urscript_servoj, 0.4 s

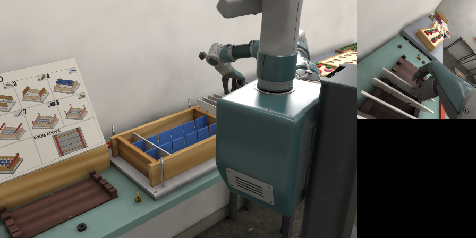R joints 102 64 -120 65 67 -83 105, 534 -598 77, 0 1 -100, -17 -99 -1, 13, tips 15 33 124, 24 60 125, 6 61 125, -10 40 66, -21 39 59. Torso joints 649. Base. Camera -253 630 660, 60 -67 -43, -76 -65 -3
servoj([1.7875, 1.1112, -2.0970, 1.1420, 1.1629, -1.4484, 1.8401])
rq_move(221)
set_thumb([0.015, 0.033, 0.124])
set_index([0.024, 0.060, 0.125])
set_middle([0.006, 0.061, 0.125])
set_ring([-0.010, 0.040, 0.066])
set_little([-0.021, 0.039, 0.059])
set_torso([0.649])
set_base([0.000, 0.000, 0.0000])

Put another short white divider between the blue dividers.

servoj([1.7608, 1.1078, -2.0951, 1.1388, 1.1622, -1.4287, 1.8555])
rq_move(220)
set_thumb([0.015, 0.032, 0.124])
set_little([-0.021, 0.039, 0.060])
set_base([0.000, 0.000, -0.0001])
